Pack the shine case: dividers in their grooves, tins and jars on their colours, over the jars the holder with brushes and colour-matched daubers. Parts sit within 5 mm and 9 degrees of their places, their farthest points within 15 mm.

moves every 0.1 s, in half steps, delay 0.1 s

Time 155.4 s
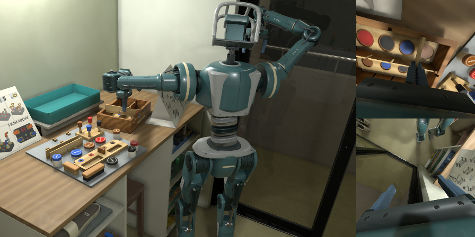C526 R613604698500600499403500475110e671567654 L434694673500600500472500404004e432625599

L500526500
L500532500
L500538500
L500538500e499504511
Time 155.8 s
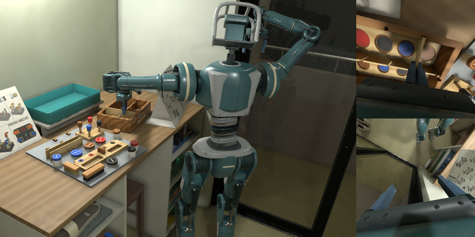C526 R613604698500600499403500475110e671567654 L434700673500600500472500404004e432627600

L500536500e499500511
L500526500
L501516499
L501508499
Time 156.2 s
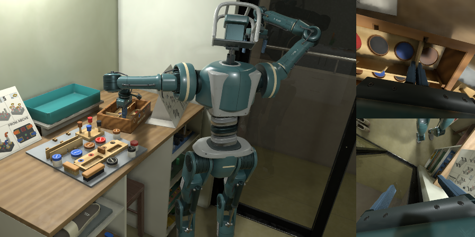C526 R613604698500600499403500475110e671567654 L434706673500600500473500404004e432627602

L501508499
hold
hold
L501508499499500499510
hold
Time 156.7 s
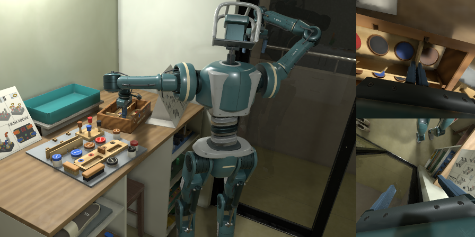C526 R613604698500600499403500475110e671567654 L434707673500600500472500404009e432627602

hold
hold
L500492500
L500478500
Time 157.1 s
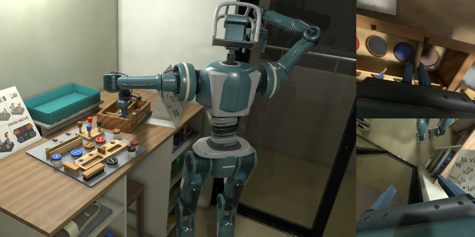C526 R613604698500600499403500475110e671567654 L434707673500600499473500404014e432627602

L495458494500498500500
L488436484500492500500
L473428465500484500500
L456438443500472500500
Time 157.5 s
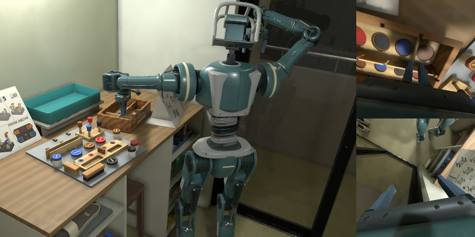C526 R613604698500600499403500475110e671567654 L432695669500600500478500402014e432624596

L443456425500464500500
L440472419500462500500
L440480419500462500500
L440486419499462501500
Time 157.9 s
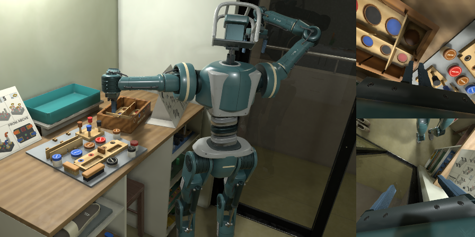C526 R613604698500600499403500475110e671567654 L419688652501600500505500400014e435620580

L437492419499462501500e520494441
L437496419500462500500
L440498419500462500500
L439500418499462501500
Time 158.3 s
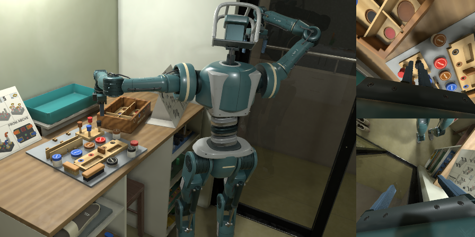C526 R613604698500600499403500475110e671568654 L406687635500600500533500406014e439619568

L439504418499462501500
L440506419500462500500
L440510419500462500500e512502478
L440512419500460500500e508508485
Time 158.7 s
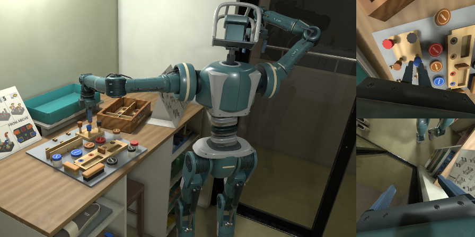C526 R613604698500600499403500475110e671568654 L393688617500600500558500419014e442618563

L440516419499462501500
L440520419499462501500
L444526427499466501500
L452530438500470500500
